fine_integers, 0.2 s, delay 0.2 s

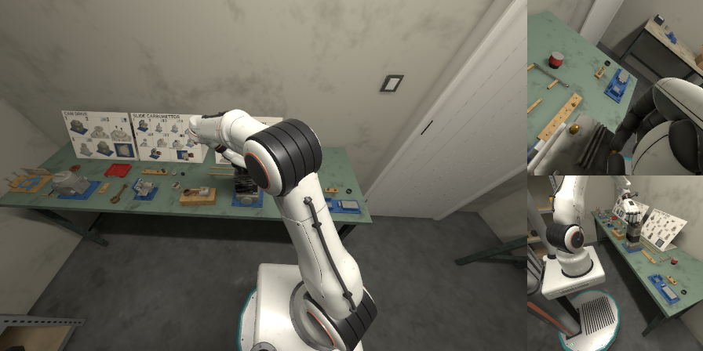R 541 252 1032, 1 -4 -100, 3 -100 4, 0, tips 21 54 155, 27 77 156, 9 62 91, -14 58 82, -30 59 73. Base. Head 3 49. Camera 19 162 1634, 65 3 -76, 5 -100 0
54112,25185,103181,30990,433,193,0,2125,5430,15527,2666,7658,15608,918,6208,9119,-1379,5824,8151,-3026,5851,7342,0,0,0,530,8625

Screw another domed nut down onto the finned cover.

54360,25702,103303,31055,-12079,1295,0,2571,6567,14944,2842,6661,15103,916,6348,8963,-1433,5959,7982,-2998,5883,7230,-2,-4,2,530,8625
